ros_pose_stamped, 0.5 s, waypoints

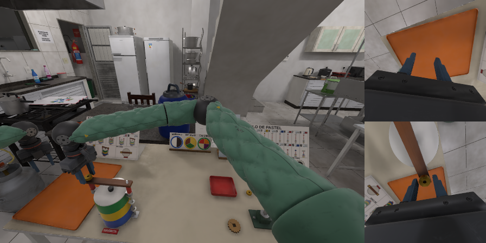R 633 279 246, -1 0 -100, -91 42 0, 37. L 819 558 181, -1 0 -100, 66 -75 0, 48. Base. Camera 155 -12 711, 87 -20 -46, -22 -98 1
right_pose: {position: {x: 0.6328, y: 0.2788, z: 0.2464}, orientation: {x: 0.538, y: -0.843, z: -0.001, w: 0.003}}
right_gripper: {position: 0.0370}
left_pose: {position: {x: 0.8195, y: 0.5575, z: 0.1813}, orientation: {x: -0.935, y: -0.354, z: 0.003, w: 0.000}}
left_gripper: {position: 0.0478}
base: {forward: 0.0000, left: 0.0000, turn_left: 0.000}

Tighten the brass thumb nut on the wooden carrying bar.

right_pose: {position: {x: 0.6327, y: 0.2789, z: 0.2462}, orientation: {x: 0.598, y: -0.802, z: -0.003, w: 0.000}}
right_gripper: {position: 0.0000}
left_pose: {position: {x: 0.8193, y: 0.5580, z: 0.1810}, orientation: {x: -0.935, y: -0.354, z: 0.003, w: 0.000}}
base: {forward: 0.0003, left: -0.0004, turn_left: 0.000}
